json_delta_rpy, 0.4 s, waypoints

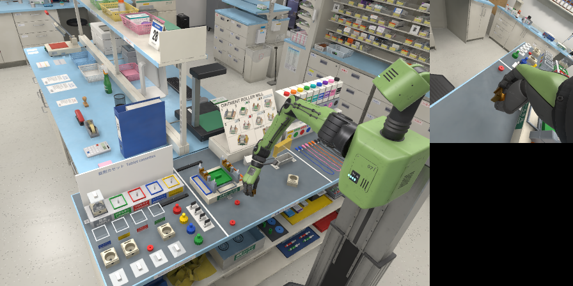R 126 -480 82, -6 10 -99, 96 29 -2, 20, tips 14 29 124, 24 63 125, 6 64 125, -10 43 56. Base. Camera 933 371 1209, -45 -68 -58, -85 52 5

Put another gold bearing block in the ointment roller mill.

{"arm": {"position": {"x": 87.1, "y": -90.4, "z": 78.9}, "rotation": {"roll": 3.8, "pitch": 1.8, "yaw": 1.3}, "grip": 0.05, "thumb": {"thumb_x": 1.7, "thumb_y": 18.9, "thumb_z": -5.9}, "index": {"index_x": -1.5, "index_y": -9.7, "index_z": -3.0}, "middle": {"middle_x": -0.7, "middle_y": -9.0, "middle_z": -3.3}, "ring": {"ring_x": 0.0, "ring_y": -0.4, "ring_z": 0.2}}, "base": {"forward": -0.1, "left": 0.0, "turn_left": 0.0}}
